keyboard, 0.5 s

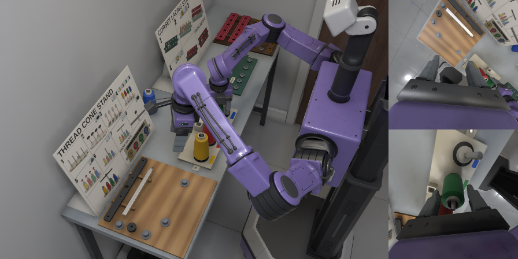R 83 1033 1012, 0 100 0, 99 0 14, 64. L -51 818 697, -17 98 -2, -13 0 99, 64. Base. Camera 1131, 0 75 66, 100 0 0

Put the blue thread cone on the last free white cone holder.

R> d2 r46 w7 q1 L> a8 f16 w44 e3 j3
